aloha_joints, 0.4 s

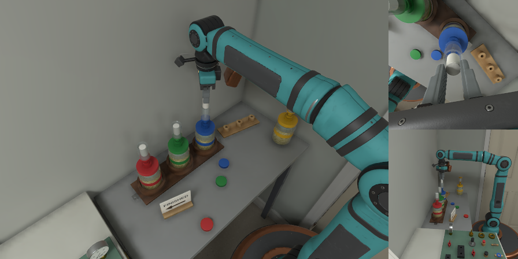R joints 12 -4 93 0 91 123, 601 -113 1063, 0 0 -100, 71 -71 -1, 21. Camera 194 389 1595, 46 -50 -73, -75 -67 -2
[0.207, -0.071, 1.627, 0.003, 1.588, 2.149, 0.19]

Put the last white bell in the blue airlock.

[0.206, -0.075, 1.685, 0.002, 1.534, 2.149, 0.17]
